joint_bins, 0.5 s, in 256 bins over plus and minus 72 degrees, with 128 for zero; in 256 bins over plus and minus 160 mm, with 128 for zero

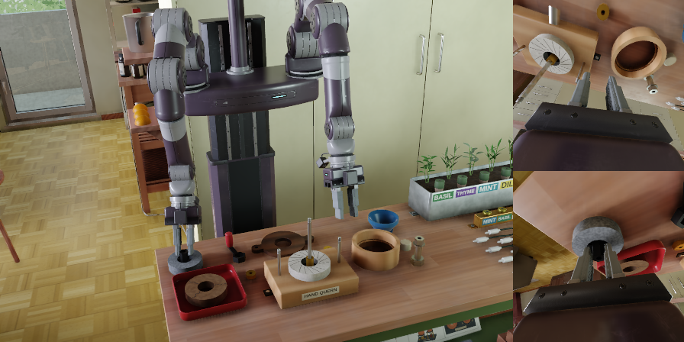R joints 17 55 62 77 -1 -39 0, 362 -282 47, 39 -12 -91, 29 96 0, 24. L joints -6 41 48 76 3 -4 9, 500 140 159, 32 -3 -95, -9 99 -6, 31. Torso joints 912. Base. Camera 1555 -349 807, -89 21 -41, 25 97 -5

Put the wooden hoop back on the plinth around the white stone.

128 128 128 128 128 128 128 0 140 149 103 137 121 136 141 85 128 128 128 128
